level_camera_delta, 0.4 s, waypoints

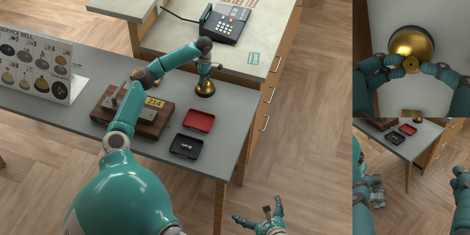R 199 1249 599, -19 56 81, 95 -11 30, 126, tips 0 -75 146, 12 74 147, -12 74 147. L 64 1464 1359, 1 100 0, -32 0 -95, 23, tips 0 22 129, 12 -21 131, -12 -15 130. Base. Camera 1520, -4 79 62, 100 5 0

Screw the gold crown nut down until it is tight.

L500500497499394499501t500500500i500501500m500496500 B500500500
